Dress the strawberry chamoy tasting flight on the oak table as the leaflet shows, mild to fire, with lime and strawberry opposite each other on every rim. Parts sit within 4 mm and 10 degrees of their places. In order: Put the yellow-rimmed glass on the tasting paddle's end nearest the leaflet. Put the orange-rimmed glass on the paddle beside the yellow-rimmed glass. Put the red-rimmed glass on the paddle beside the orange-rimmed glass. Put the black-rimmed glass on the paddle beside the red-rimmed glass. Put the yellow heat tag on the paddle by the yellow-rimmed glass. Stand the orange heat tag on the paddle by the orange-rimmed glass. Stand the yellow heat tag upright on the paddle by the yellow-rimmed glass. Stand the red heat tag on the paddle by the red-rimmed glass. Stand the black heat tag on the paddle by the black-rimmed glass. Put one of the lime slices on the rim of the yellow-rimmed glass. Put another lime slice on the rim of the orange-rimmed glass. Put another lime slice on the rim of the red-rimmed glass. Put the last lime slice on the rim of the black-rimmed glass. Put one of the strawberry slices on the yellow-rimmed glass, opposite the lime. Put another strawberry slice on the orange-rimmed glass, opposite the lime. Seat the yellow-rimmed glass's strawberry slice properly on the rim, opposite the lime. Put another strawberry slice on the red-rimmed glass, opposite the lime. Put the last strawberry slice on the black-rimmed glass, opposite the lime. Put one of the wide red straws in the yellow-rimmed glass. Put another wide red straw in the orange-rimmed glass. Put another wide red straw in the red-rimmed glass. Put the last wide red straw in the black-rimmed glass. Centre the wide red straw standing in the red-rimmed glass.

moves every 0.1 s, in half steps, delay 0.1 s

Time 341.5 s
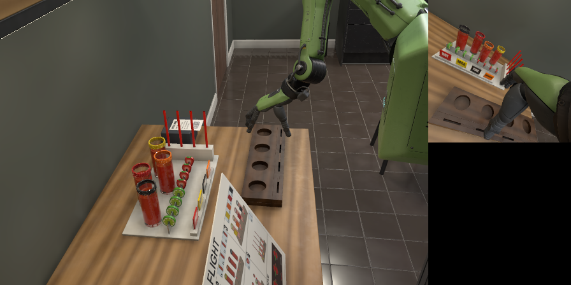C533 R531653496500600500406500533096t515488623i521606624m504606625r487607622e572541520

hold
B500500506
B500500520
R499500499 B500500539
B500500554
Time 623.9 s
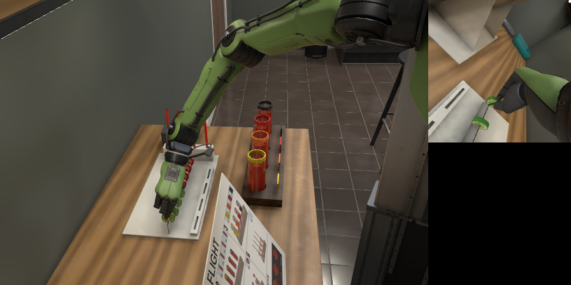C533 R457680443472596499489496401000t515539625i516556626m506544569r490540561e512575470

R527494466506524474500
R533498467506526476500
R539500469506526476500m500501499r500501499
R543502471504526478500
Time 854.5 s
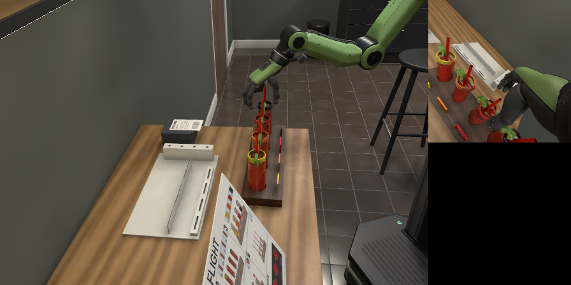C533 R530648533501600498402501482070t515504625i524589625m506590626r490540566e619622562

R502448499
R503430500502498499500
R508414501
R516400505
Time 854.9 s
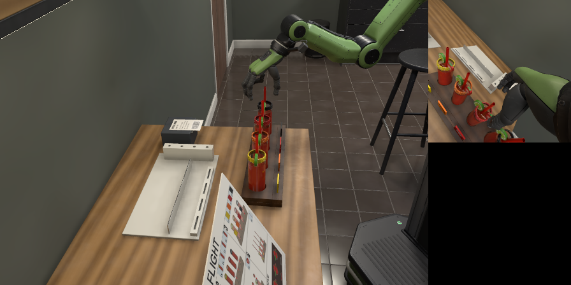C533 R531638533501600498402501481070t515504625i524589625m506590626r490540566e617620561

R525398506
R528406507500500500500
R525424506
R519442505
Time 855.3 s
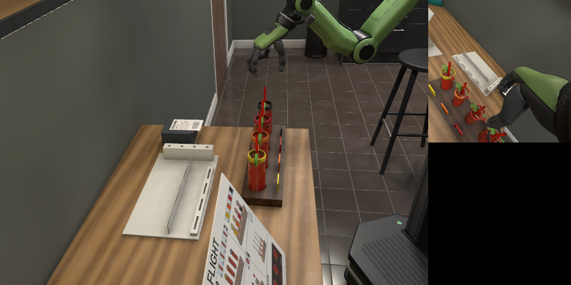C533 R535618535501600498402501481070t515504625i524589625m506590626r490540566e611615560

R512464503
R504482502
hold
hold
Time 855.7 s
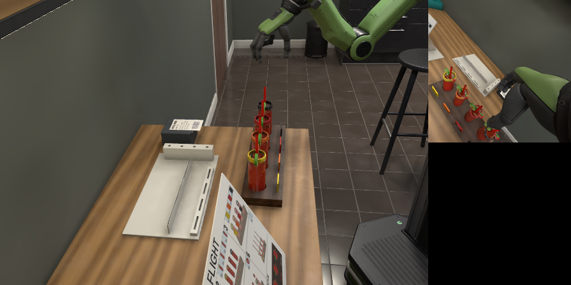C533 R538609535501600499402501481070t515504625i524589625m506590626r490540566e609613559

hold
hold
hold
hold
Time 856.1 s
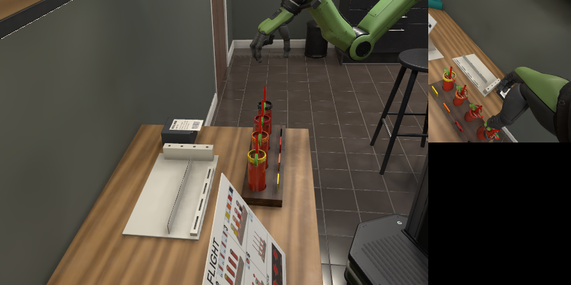C533 R538609536501600499402501481070t515504625i524589625m506590626r490540566e608613559

hold
hold
hold
hold
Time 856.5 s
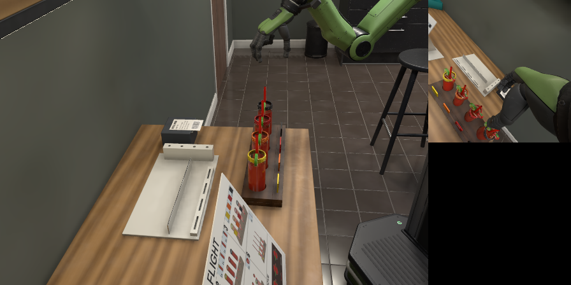C533 R538609536501600499402501481070t515504625i524589625m506590626r490540566e608613559

done
